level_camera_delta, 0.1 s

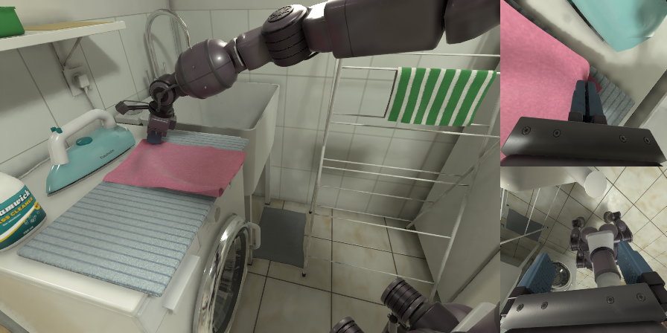R 804 190 415, 0 100 0, 49 0 -87, 94. L -310 363 674, -45 89 7, -21 -18 96, 2. Camera 1260, -1 58 82, 100 2 0

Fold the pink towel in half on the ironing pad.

R500500500 L495507513501501502512
